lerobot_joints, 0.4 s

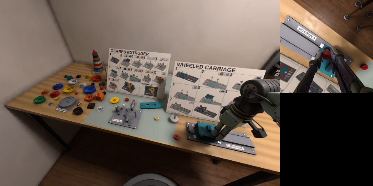R joints 100 113 -85 116 -68 84 162, 560 -263 75, 1 0 -100, -57 82 -1, 22. Torso joints 604. Base. Camera 238 21 522, 73 18 -65, 24 -97 0
{"j1.pos": 99.7, "j2.pos": 112.8, "j3.pos": -85.3, "j4.pos": 116.2, "j5.pos": -67.7, "j6.pos": 83.9, "j7.pos": 161.8, "grip.pos": 18, "t1.pos": 604.0, "forward.pos": 0.0, "left.pos": 0.0, "turn_left.pos": 0.0}

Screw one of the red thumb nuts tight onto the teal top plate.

{"j1.pos": 99.5, "j2.pos": 111.0, "j3.pos": -84.3, "j4.pos": 116.0, "j5.pos": -68.4, "j6.pos": 85.6, "j7.pos": 149.8, "grip.pos": 31, "t1.pos": 604.0, "forward.pos": 0.0, "left.pos": 0.0, "turn_left.pos": 0.0}
